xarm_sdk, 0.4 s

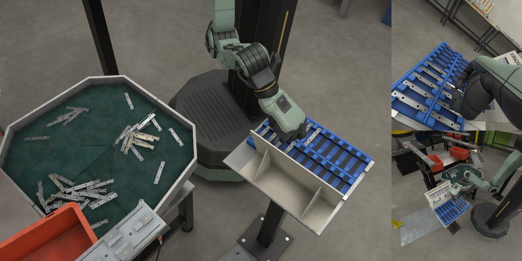R 123 489 127, -2 2 -100, -33 94 3, 0, tips 22 42 129, 25 68 131, 8 54 76, -13 51 67. Base. Camera 620 923 1010, -26 -52 -81, -89 45 -1
arm.set_servo_cartesian([123.0, 489.5, 127.5, 178.4, -0.9, -160.4])
arm.set_gripper_position(0)
arm.move_thumb(22.4, 41.9, 128.7)
arm.move_index(24.7, 67.6, 130.7)
arm.move_middle(8.0, 54.0, 76.0)
arm.move_ring(-13.4, 50.9, 67.2)
base.move(0.0, 0.0, 0.0)

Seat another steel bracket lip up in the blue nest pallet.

arm.set_servo_cartesian([112.7, 545.8, 107.7, 177.9, -0.9, -160.1])
arm.set_gripper_position(2)
arm.move_thumb(23.1, 47.3, 125.4)
arm.move_index(25.4, 63.0, 127.3)
arm.move_middle(8.0, 53.6, 76.2)
arm.move_ring(-13.3, 50.9, 67.1)
base.move(-0.1, -0.1, 0.0)
